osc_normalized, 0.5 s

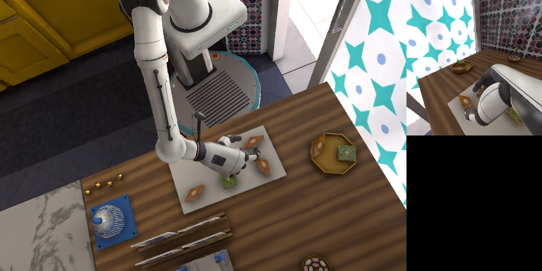R 590 -137 80, -17 61 -78, 96 28 0, 32, tips 21 29 176, 22 104 178, 8 62 105, -14 57 94, -30 55 84. Base. Camera 831 -282 1011, -37 4 -93, 55 81 -18

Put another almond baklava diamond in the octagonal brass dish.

[-0.004, 0.015, -0.020, 0.000, 0.000, 0.000, 0.53, 0.000, 0.000, 0.000, 0.000, 0.000, 0.000, 0.000, 0.000, 0.000, 0.000, 0.000, 0.000, 0.000, 0.000, 0.000, 0.000, 0.000, 0.000]
